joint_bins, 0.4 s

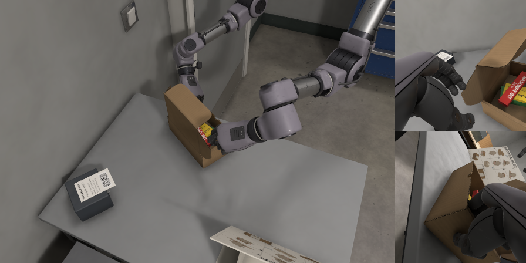R joints 13 -4 73 47 -66 -108, 522 -101 42, 43 15 -89, 2 98 17, 3, tips 12 39 121, 21 57 123, 5 58 123, -12 42 56, -28 40 51. L joints 28 9 83 47 -84 -24, 593 198 228, -13 -34 -93, -82 56 -9, 40, tips 15 -19 124, 23 -74 126, 5 -74 125, -11 -40 66, -27 -38 59. Torso joints 691. Base. Camera 977 649 1012, -33 -53 -78, -81 59 -5

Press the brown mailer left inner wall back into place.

128 128 128 128 128 128 0 128 128 128 128 128 128 128 128 128 128 128 128 128 128 128 150 118 66 122 155 145 107 128 128 128 128 128 128 128 128 128 128 128 128 128 128 128 128 128 128 128
